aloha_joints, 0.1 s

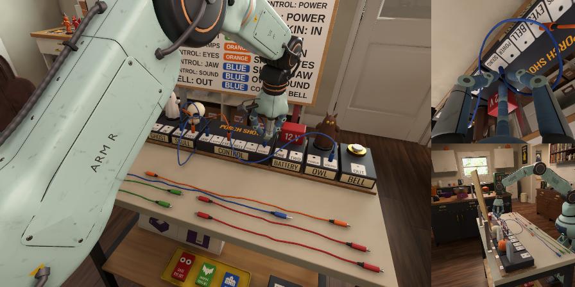R joints 15 33 74 10 55 -35, 595 -140 102, 17 5 -98, 95 25 18, 19, tips 0 -18 146, 16 9 147, -16 9 147. Torso joints 200. Base. Camera -41 -224 491, 77 30 -56, 36 -93 0
[0.266, 0.577, 1.286, 0.169, 0.957, -0.605, 0.14, 0.000, -0.018, 0.146, 0.016, 0.009, 0.147, -0.016, 0.009, 0.147, 0.200, 0.000, 0.000, 0.000]

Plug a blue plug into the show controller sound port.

[0.263, 0.575, 1.289, 0.168, 0.954, -0.601, 0.12, 0.000, -0.016, 0.146, 0.014, 0.008, 0.147, -0.013, 0.008, 0.147, 0.200, 0.000, 0.000, 0.000]
